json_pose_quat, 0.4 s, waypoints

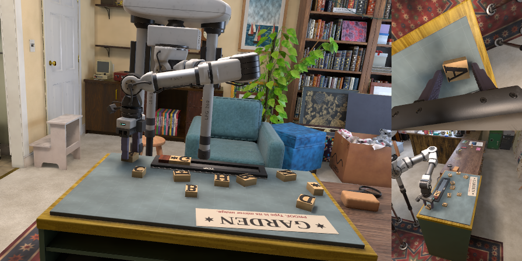R 541 -75 792, 0 -1 -100, -98 21 0, 60. Base. Camera 1524 185 1137, -97 -5 -25, -7 99 8
{"arm": {"position": [0.541, -0.075, 0.792], "rotation": [0.003, 0.629, -0.777, 0.002], "gripper": 0.060}, "base": [0.000, 0.000, 0.000]}

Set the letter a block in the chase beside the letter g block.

{"arm": {"position": [0.541, -0.075, 0.795], "gripper": 0.041}}
